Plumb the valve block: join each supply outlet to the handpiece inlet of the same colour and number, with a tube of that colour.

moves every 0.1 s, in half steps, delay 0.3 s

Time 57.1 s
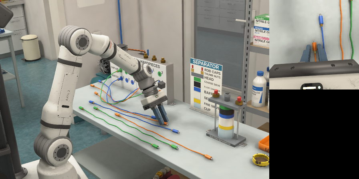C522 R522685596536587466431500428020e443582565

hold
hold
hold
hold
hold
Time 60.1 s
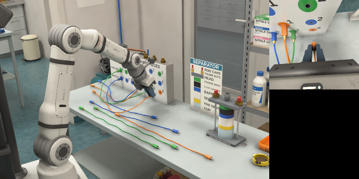C522 R513672645538586533565500424012e435580564

R523500520
R524500519504500497500
R529502523504500495500
R527502522
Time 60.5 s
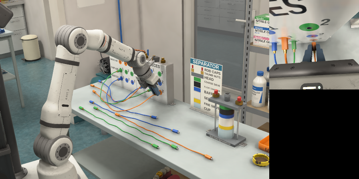C522 R518672650538586533565500424012e440582568

hold
hold
R514500511503500495500
R508500506502500496500
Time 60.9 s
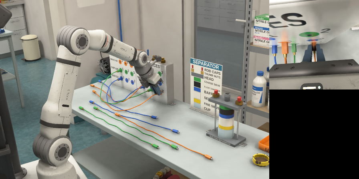C522 R519672651537587533565501424012e442583570

R502500501
R499498497501500498500
R497498496
hold
hold
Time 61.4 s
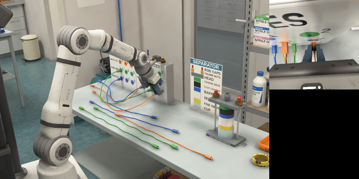C522 R519672651538587533565500424012e441583569

R497498496500500500510
R497498496500500500508
hold
hold
hold
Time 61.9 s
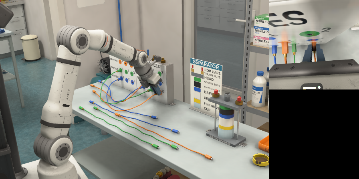C522 R519672651538586533565500424012e441583569

hold
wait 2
R492482494500494500500
R483460489500484500500
R467432482500472500500
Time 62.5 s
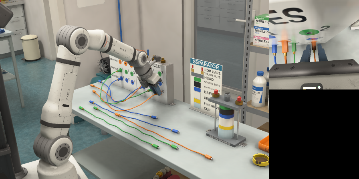C522 R519672650538586533565500424020e441582569

R451422483500464500500
R423434494500454500500
R399458511499446502500
R387478523499444502500
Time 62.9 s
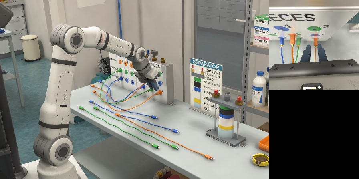C522 R514663648533586538575500434020e437580564

R382488527500444500500
R380496526500444500500
R379504525499442502500
R380510526501442503500
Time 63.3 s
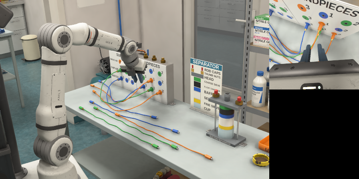C522 R494655650518586547594500465020e428577556

R380516526502444501500
R381524524500444500500
R384532523500444500500
R388536523499444502500
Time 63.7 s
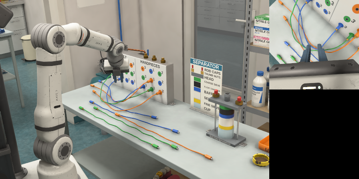C522 R470656655498586550600500504020e423576553

R395544520499446502500
R422558513499448502500
R453572506499454502500
R481564502500466500500
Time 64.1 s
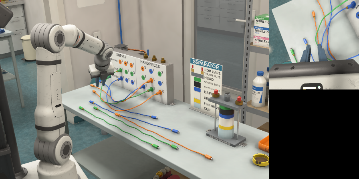C522 R447662660480587546591500541020e422576555

R493546501502478501500
R498524499502488501500
hold
hold
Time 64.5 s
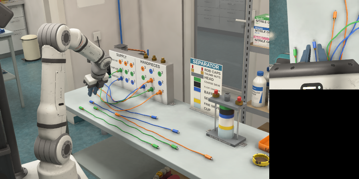C522 R438674662468587538576500565020e425578564

hold
hold
R497512505
R496524509498500499500
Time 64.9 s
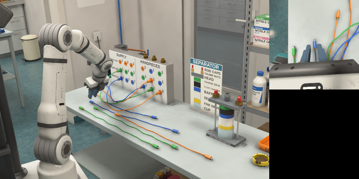C522 R438676661466586537573500568020e427579567

R496532509
R496528503
R498524499
R500522500
R500514500
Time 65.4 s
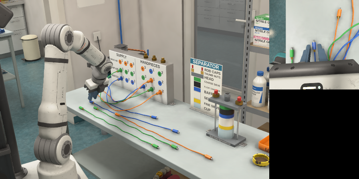C522 R438680663466587536573500568020e427580570

R500506500
hold
hold
R500500500500500500481
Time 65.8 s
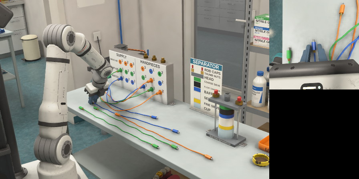C522 R437685663466587536573500568020e428581572

hold
hold
hold
hold
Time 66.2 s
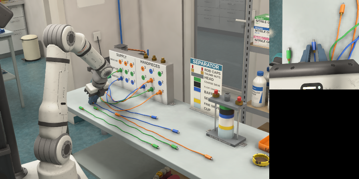C522 R437685663466587537573500568014e428581572

hold
R500476500500508500500
R501450503500518500500
R505420507501530498500
R514410513500542500500
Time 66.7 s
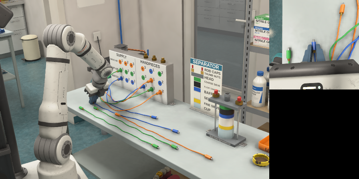C522 R437685663466587537573500568012e428581572

R529424527500552500500
R541448540500560500500
R550470549500564500500
R550476549500564500500
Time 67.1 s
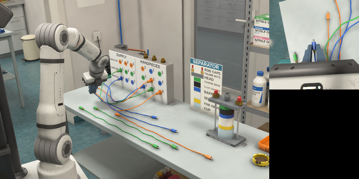C522 R439669665476587544588500548012e424578563

R551484547501564498500
R551490547501564498500
R549498546502564501500
R551504547502564501500
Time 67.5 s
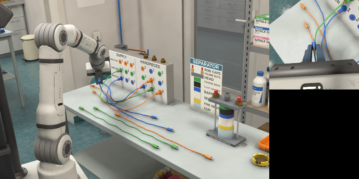C522 R449662674497587550600500507012e423578563

R551510545500564500500
R550516544501564498500
R546530538501560498500
R538542532501552498500
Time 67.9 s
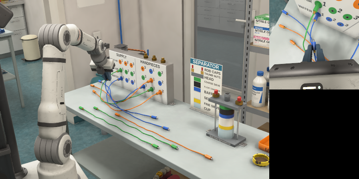C522 R459662683518586547593500463012e424580571

R528544520500540500500
R519536511502528501500
R511520505
R504506502500504500500
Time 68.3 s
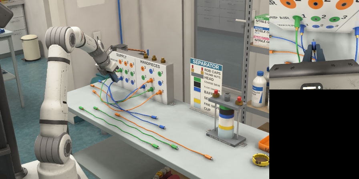C522 R468669691536586536572499430012e426586584

hold
hold
R514498513
R526496524501502498500
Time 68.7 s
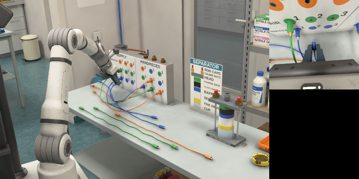C522 R470672692538586533565500424012e427588589

R532498527
R527498522
R526498519503500499500
R526500519504500497500
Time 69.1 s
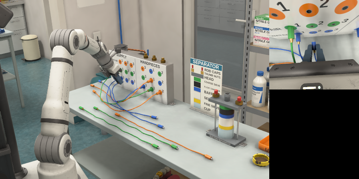C522 R473672695539586533565500424012e428590591

R524502519504500497500
R529502523504500495500
R530502521
hold
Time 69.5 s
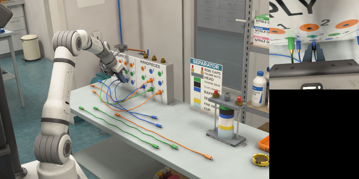C522 R477672698539586533565500424012e430592595

hold
R515500510504500495500
R508500506504500497500
R504498502501500498500
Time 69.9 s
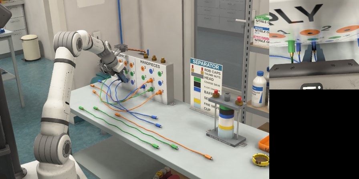C522 R478672699539586533565500424012e431593596

R498498499500500500500
R497498496
hold
hold
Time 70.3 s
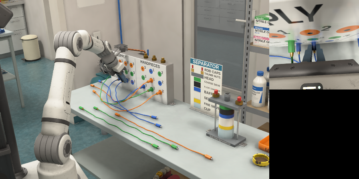C522 R478672699539586533565500424012e431593595

R497498496500500500510
R497498496500500500508
hold
hold
hold
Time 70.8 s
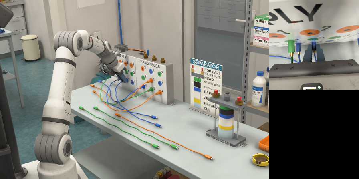C522 R478672699539586533565500424014e431592595

hold
R486488489500498500511
R469474476500494500500
R449454458500490500500
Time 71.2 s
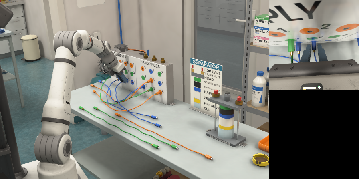C522 R478672699539586533565500424020e431592595

R434448452500486500500
R417450464500478500500
R407460486499470502500
R403478522499462502500
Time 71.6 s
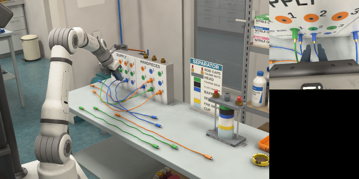C522 R471666693537586535569500427024e428588589

R405492549499458502500
R415506574497456501500
R430514588499456502500
R450520598500456500500
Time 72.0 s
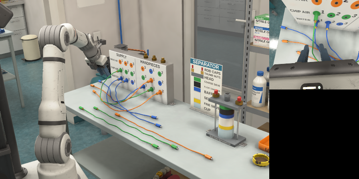C522 R452659692529586543583500444031e422583579

R467524604500458500500
R480528606500462500500
R490534602501464503500
R505544585502466501500
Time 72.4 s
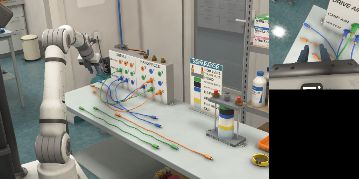C522 R439662710515586548596499472031e421588591

R518554564502470501500
R521552539502478501500
R518538522502486501500
R509518509
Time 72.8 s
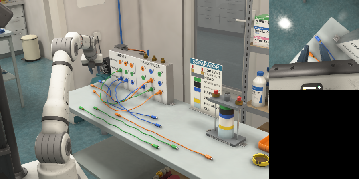C522 R438669729502587550600500497031e424601608

R505506503500498500500
hold
hold
R501512507
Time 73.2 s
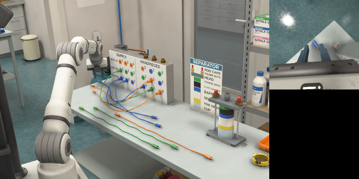C522 R440676734497586550600500505031e427608614

R505524513500502500500
R505530513
R504526506
R501524503
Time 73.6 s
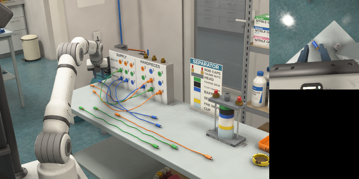C522 R441677734497587550600500506031e427609615

R500522500
R500514500
hold
hold
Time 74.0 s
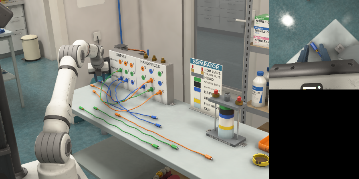C522 R441683736497587550600500505031e428612617

R500500500500500500470
hold
hold
hold
hold
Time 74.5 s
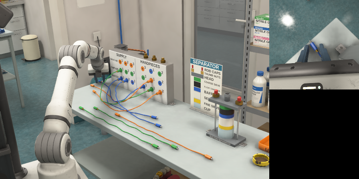C522 R441684736497587550600500505027e428612618

hold
hold
hold
R495476496500504500500
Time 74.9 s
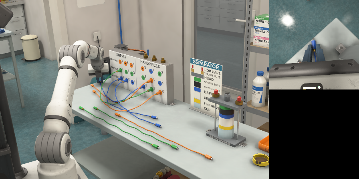C522 R441684736497587550600500505012e428612618

R489450490500508500500
R484416483501512498500
R485402475501516498500
R502400459500522500500
R521410439500528500500
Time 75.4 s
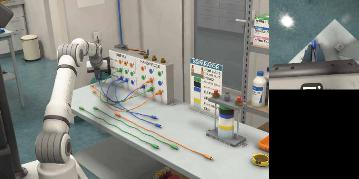C522 R440678735499586550600500501012e427610616

R544426424500532500500
R557442414500534500500
R565458407498534499500
R569470405498536499500
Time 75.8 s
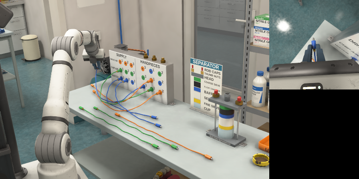C522 R442659725508586550599500485012e424600606

R567486404498538499500
R570502403500538500500
R568520402500536500500
R566532405498536499500
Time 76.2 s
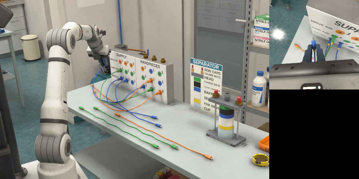C522 R455651706520586547592500461012e425589591

R559544424498534499500
R551552445498530499500
R540560473500524500500
R529562492500520500500
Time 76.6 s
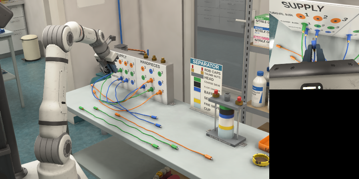C522 R468655687531586540579500439012e425583578

R518558504500516500500
R514546509500510500500
R506526505500506500500
hold
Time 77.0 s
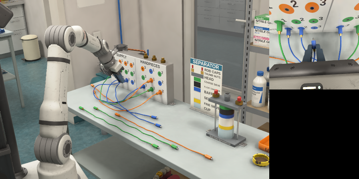C522 R476668682537586534568500426012e427583579

hold
hold
R514498511
R527498522
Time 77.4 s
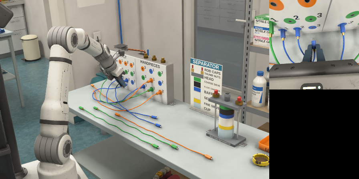C522 R477672683539586533565500424012e429585583

R532500527
R524498523501500498500
R522498519502500496500
R524500519502500496500
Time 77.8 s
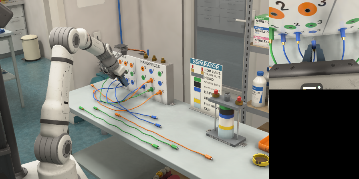C522 R481672686538586533565500424012e430586585

R526502519504500497500
R532502522504500495500
R530504521
hold
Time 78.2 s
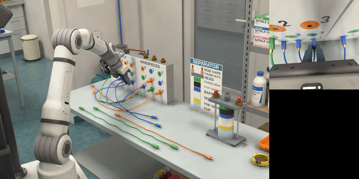C522 R484672689539586533565500424012e432589588

hold
R516500512504500495500
R510500507504500497500
R504498502503500499500
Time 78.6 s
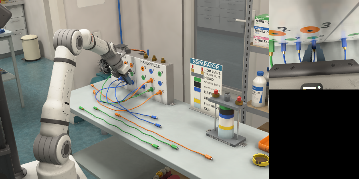C522 R485672690539586533565500424012e433590590

R498498499
R499498497500500500500
hold
hold
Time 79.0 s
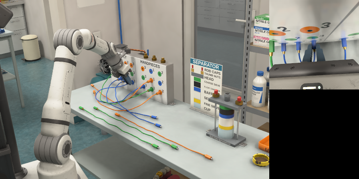C522 R485672690539586533565500424012e433589589

R499498497500500500510
R499498497500500500508
hold
R498500499
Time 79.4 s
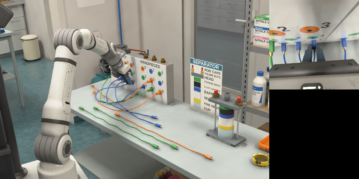C522 R485672690539586533565500424012e433589589

hold
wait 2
R492478494500508500500
R484456483500516500500
R480430464500528500500
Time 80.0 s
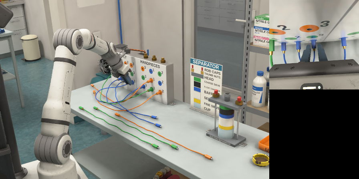C522 R485672689539586533565500424020e432589589

R486424442500538500500
R508438415500544500500
R530466392498546499500
R544486381497546501500
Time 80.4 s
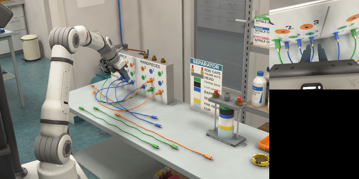C522 R482662684543586528554500416020e430586585

R546492382499544502500
R547496381500544500500
R547500381498544499500
R545504380498544499500
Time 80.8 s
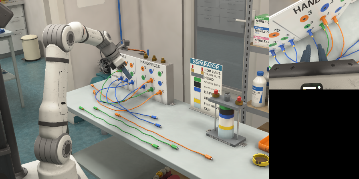C522 R487655663549586513525500403020e427581573

R546506382500544500500
R546512382499544502500
R545516384499544502500
R544520383498544499500
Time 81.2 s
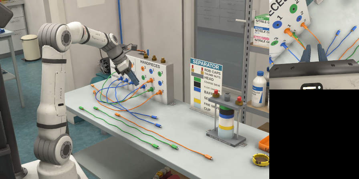C522 R497656639551586498494501400020e426578563

R544524383498544499500
R543528385498544499500
R542532391500544500500
R530548415500544500500
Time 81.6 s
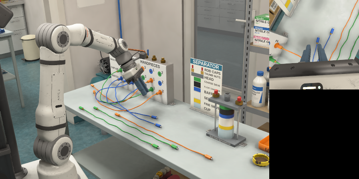C522 R506659615547586482464501407020e426577556

R519566443500544500500
R510566474497536501500
R503550490497524501500
R498526499500512500500
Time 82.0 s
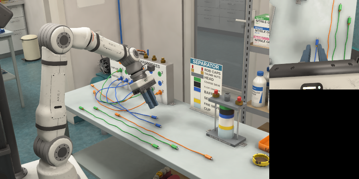C522 R513667595539587469437501422020e429577554

hold
hold
hold
R506512496500498500500
